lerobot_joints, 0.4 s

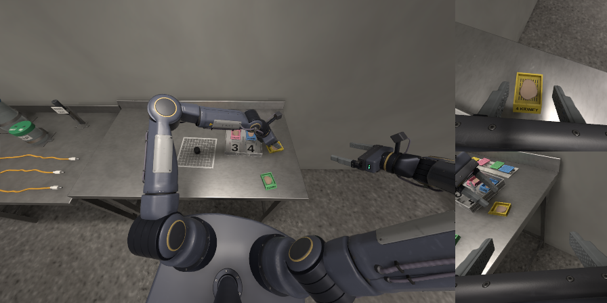R joints 33 16 -12 101 53 60 59, 471 -379 159, 61 55 -57, 67 -74 0, 110. L joints 3 63 46 87 117 -30 0, 553 -131 70, 28 -60 -75, -90 -43 1, 63. Torso joints 492. Base. Camera 44 12 655, 56 11 -82, 19 -98 0
{"right_j1.pos": 33.1, "right_j2.pos": 16.2, "right_j3.pos": -11.5, "right_j4.pos": 101.2, "right_j5.pos": 53.4, "right_j6.pos": 59.5, "right_j7.pos": 59.4, "right_grip.pos": 100, "left_j1.pos": 3.3, "left_j2.pos": 63.4, "left_j3.pos": 45.6, "left_j4.pos": 86.6, "left_j5.pos": 117.0, "left_j6.pos": -29.8, "left_j7.pos": 0.0, "left_grip.pos": 57, "t1.pos": 492.5, "forward.pos": 0.0, "left.pos": 0.0, "turn_left.pos": 0.0}

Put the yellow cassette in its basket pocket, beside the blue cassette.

{"right_j1.pos": 33.2, "right_j2.pos": 16.2, "right_j3.pos": -11.5, "right_j4.pos": 101.2, "right_j5.pos": 53.4, "right_j6.pos": 59.5, "right_j7.pos": 59.4, "right_grip.pos": 100, "left_j1.pos": 3.6, "left_j2.pos": 63.6, "left_j3.pos": 45.6, "left_j4.pos": 86.6, "left_j5.pos": 116.9, "left_j6.pos": -29.6, "left_j7.pos": -0.3, "left_grip.pos": 57, "t1.pos": 492.6, "forward.pos": 0.0, "left.pos": 0.0, "turn_left.pos": 0.0}
